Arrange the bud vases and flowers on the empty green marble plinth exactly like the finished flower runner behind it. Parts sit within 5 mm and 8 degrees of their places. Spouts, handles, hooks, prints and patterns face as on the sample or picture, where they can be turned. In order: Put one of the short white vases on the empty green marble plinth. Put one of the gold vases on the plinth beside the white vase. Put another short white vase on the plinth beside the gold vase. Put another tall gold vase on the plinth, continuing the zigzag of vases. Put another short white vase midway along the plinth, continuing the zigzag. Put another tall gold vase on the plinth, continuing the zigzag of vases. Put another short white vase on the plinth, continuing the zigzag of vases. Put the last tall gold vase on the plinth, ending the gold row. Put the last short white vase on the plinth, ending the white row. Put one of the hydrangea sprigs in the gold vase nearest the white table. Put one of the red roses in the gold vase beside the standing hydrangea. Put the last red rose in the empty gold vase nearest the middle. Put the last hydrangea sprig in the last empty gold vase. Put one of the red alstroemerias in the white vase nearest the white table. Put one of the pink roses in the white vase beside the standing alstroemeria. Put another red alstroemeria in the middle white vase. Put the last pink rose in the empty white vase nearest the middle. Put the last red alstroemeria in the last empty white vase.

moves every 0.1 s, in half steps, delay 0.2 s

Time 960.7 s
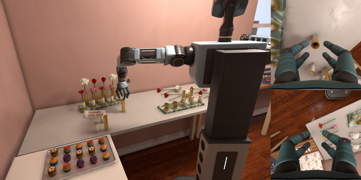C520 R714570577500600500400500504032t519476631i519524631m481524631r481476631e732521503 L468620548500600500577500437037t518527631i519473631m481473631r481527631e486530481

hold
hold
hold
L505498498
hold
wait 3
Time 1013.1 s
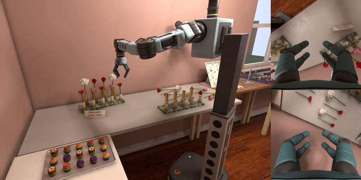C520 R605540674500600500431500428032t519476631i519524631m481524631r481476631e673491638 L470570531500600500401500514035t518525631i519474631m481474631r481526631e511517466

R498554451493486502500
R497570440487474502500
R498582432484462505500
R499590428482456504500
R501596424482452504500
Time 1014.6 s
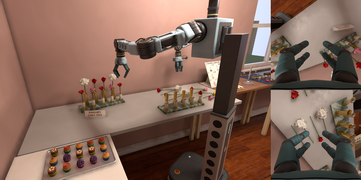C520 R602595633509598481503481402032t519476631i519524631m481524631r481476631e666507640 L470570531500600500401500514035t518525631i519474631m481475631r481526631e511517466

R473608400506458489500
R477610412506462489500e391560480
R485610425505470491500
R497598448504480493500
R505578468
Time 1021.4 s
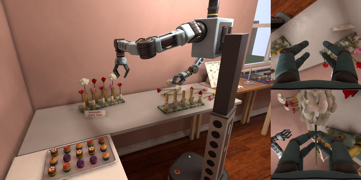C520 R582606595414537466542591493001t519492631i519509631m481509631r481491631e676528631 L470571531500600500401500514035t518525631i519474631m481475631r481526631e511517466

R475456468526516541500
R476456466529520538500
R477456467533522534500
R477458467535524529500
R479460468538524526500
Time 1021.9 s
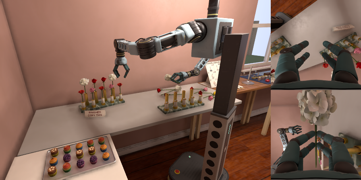C520 R576597589403515479514599506001t519492631i519509631m481509631r481491631e678536625 L470571531500600500401500514035t518525631i519474631m481475631r481526631e511517466

R481462468539526522500e496540469
R481464468542526519500e493540470
R483466469544526513500
R483466469544526509500
R485468470544524507500
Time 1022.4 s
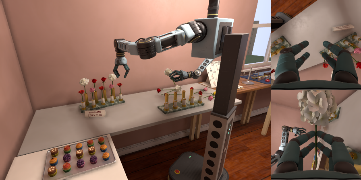C520 R572589583400502497501595531001t519492631i519509631m481509631r481491631e678544619 L470571531500600500401500514035t518525631i519474631m481475631r481526631e511518466

R487468470546524503500
R487472470546522501500
R486472472547522499500
R489478477539518498500
R494484485526512498500
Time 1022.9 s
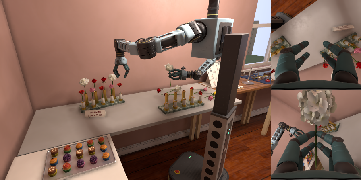C520 R568583577401497515506579560001t519492631i519509631m481509631r481491631e677552612 L470571531500600500401500514035t518525631i519474631m481475631r481526631e511518466

hold
R503496497
hold
hold
R499492491515506499500
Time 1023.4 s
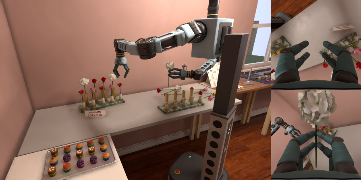C520 R567581576402495520510572569001t519492631i519509631m481509631r481491631e676554609 L470571531500600500401500514035t518525631i519474631m481475631r481526631e511518466

R495486484529510495500
R493482477541516491500
R493480472544518488500
R493482472545518486500
R491484471546516484500
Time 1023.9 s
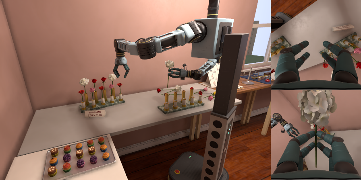C520 R566578573403495526518558580001t519492631i519509631m481509631r481491631e675557605 L470571531500600500401500514035t518525631i519474631m481474631r481526631e511518466

R491488471546516484500
R493492472544516481500e478522465
R495496471545516479500
R495502471543514479500
R498514470541514478500e471518467
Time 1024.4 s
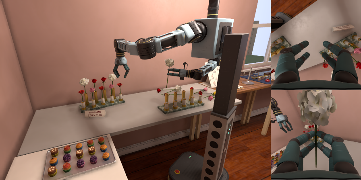C520 R564576567407497535533528590001t519492631i519509631m481509631r481491631e671562597 L470571531500600500401500514035t518525631i519474631m481474631r481526631e511518466

R500524470537512477500e434510501
R502536475527508482500e430506512
R504542482517504489500e446504509
R506538489e471504499
R506526494
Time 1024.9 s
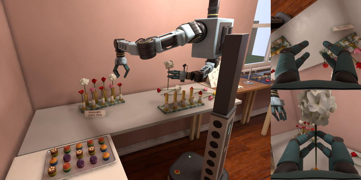C520 R563581562409500542542502591001t519492631i519509631m481509631r481491631e662564596 L470571531500600500401500514035t518525631i519474631m481474631r481526631e511518466

R506512496
hold
hold
hold
R498502499502502501500
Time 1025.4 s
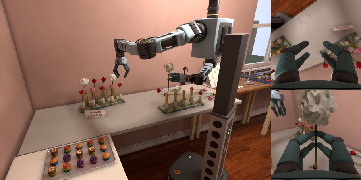C520 R563585561409500542542500591001t519492631i519509631m481509631r481491631e660564595 L470571531500600500401500514035t518525631i519474631m481475631r481526631e511518466

R494504498503502503500
R493506496502502505500
R493508496502502505500
R497516497
R501528498
R503548499
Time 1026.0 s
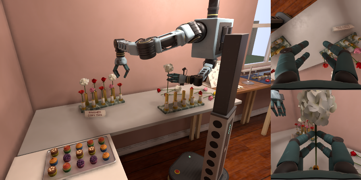C520 R562586561410497543543500590001t519492631i519509631m481509631r481491631e658565593 L470571531500600500401500514035t518525631i519474631m481474631r481526631e511518466

R502570501
R502584501
R502590501
R504592501500500500500
R504588499
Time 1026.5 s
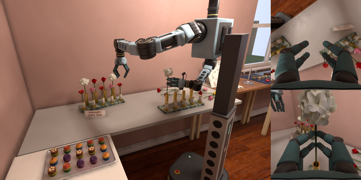C520 R561599561410496543543500590001t519492631i519509631m481509631r481491631e655567588 L470571531500600500401500514035t518525631i519474631m481474631r481526631e511518466

R504572499
R503550499
hold
R502512501
hold
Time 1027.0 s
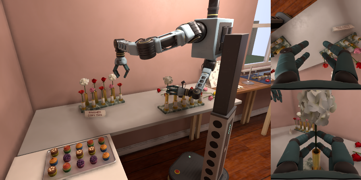C520 R562612561410496543544499590001t519492631i519509631m481509631r481491631e651568582 L470571531500600500401500514035t518525631i519474631m481475631r481526631e511518466

hold
R504500499
hold
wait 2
Re515502488
Re533504471
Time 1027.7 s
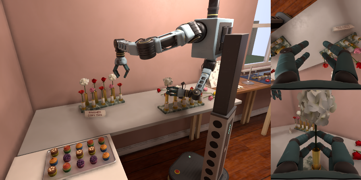C520 R562613560410497543543500590001t519492631i519509631m481509631r481491631e651568581 L470571531500600500401500514035t518525631i519474631m481475631r481526631e511518466

Re547504455
Re553502444
Re550500439
Rt500504499i500493497r500506498e545498435
Rt500502499i500497499m500497499r500502499
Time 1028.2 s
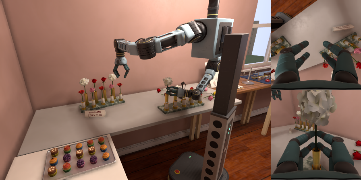C520 R561613560410497543543500590001t519492631i519509631m481509631r481491631e659568573 L470571531500600500401500514035t518525631i519474631m481475631r481526631e511518466

R506502500t500499500i500501500m500501500r500499500e519498469
R506500500t500497500i500503500m500503500r500497500e510498484
R509500499t500495500i500505500m500505500r500496500
R522498493t500485500i500514500m500515500r500486500
R537498483t500487500m500513500
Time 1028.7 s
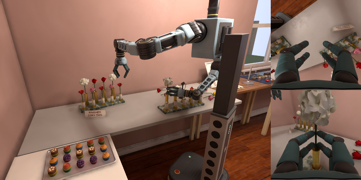C520 R562614560410497543543500590007t519489631i519511631m481511631r481489631e664568567 L470571531500600500401500514035t518525631i519474631m481475631r481526631e511518466

R559498476497500501500t500491500r500490500
R574496475495498502500
R585488485490496503500
R590478497484494503500
R581468523480492502500
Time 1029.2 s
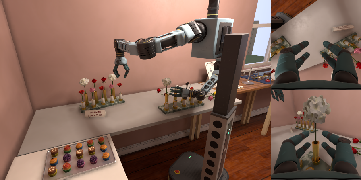C520 R573613557410497543543502590032t519476631i519524631m481524631r481476631e672566567 L470571531500600500401500514035t518525631i519474631m481475631r481526631e511518466

R564460554481488500500
R543460591481482494500
R525462618481474487500
R514470634484468480500
R509480636488466475500
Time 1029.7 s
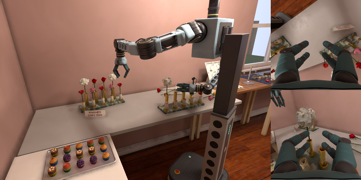C520 R585606570405508531532514594032t519476631i519524631m481524631r481476631e689559583 L470571531500600500401500514035t518525631i519474631m481475631r481526631e511518466

R507490629491464470500
R506498618493464464500
R504504605496464463500
R506508595498466461500
R504512588499468460500
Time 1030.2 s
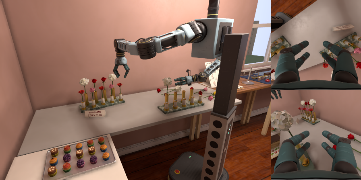C520 R585606592404528509513515598032t519476631i519524631m481524631r481476631e696544607 L470571531500600500401500514035t518525631i519474631m481475631r481526631e511518466

R503514584502468458500
R503516577502468458500e487468538
R505518573502468458500e485482526
R505520567502470456500e477494524
R505524565503470454500
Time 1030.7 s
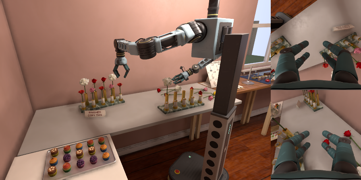C520 R585609608416554488495513599032t519476631i519524631m481524631r481476631e694535617 L470571531500600500401500514035t518525631i519474631m481475631r481526631e511518466

R505526561503472454500
R504528556503472454500
R502530551503472454500
R501532547503472454500
R501534540503474453500
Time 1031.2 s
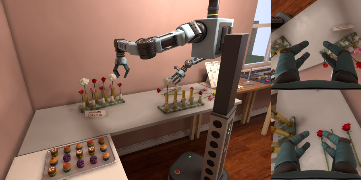C520 R586615620440576475479516597032t519476631i519524631m481524631r481476631e686537622 L470570531500600500401500514035t518525631i519474631m481474631r481526631e511518466

R501536534503474453500
R500538530505474453500
R500542523505474453500
R499544516505476455500
R499544510505478455500
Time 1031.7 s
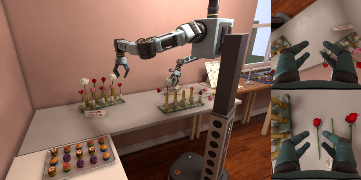C520 R587623627472591468468522592032t519476631i519524631m481524631r481476631e669542625 L470571531500600500401500514035t518525631i519474631m481474631r481526631e511518466

R499546504504482463500
R499546496503486472500
R500538494
R502524494503496492500
hold
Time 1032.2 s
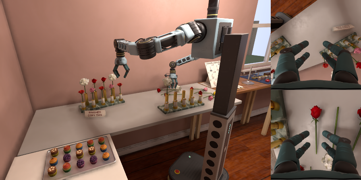C520 R587633628498595468463529588032t519476631i519524631m481524631r481476631e653545623 L470571531500600500401500514035t518525631i519474631m481475631r481526631e511518466

hold
hold
hold
R502510494504500501500t500505500i500494500m500495500r500505500
R504522489508500503500
R504538482509500503500t500505500m500495500r500505500
